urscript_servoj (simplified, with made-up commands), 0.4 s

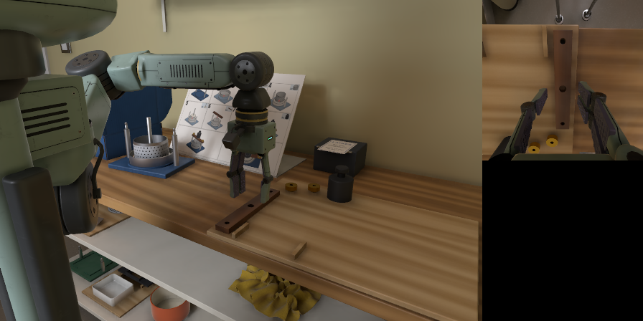R joints -40 111 73 125 64 91 100, 548 -167 58, 0 0 -100, 13 99 0, 54. Torso joints 576. Base. Camera -60 -438 356, 85 41 -33, 43 -90 0
servoj([-0.7044, 1.9296, 1.2781, 2.1772, 1.1142, 1.5948, 1.7445])
rq_move(141)
set_torso([0.576])
set_base([0.000, 0.000, 0.0000])

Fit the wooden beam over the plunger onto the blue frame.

servoj([-0.7024, 1.9044, 1.3266, 2.2044, 1.1618, 1.5625, 1.7342])
set_base([0.000, 0.000, -0.0001])
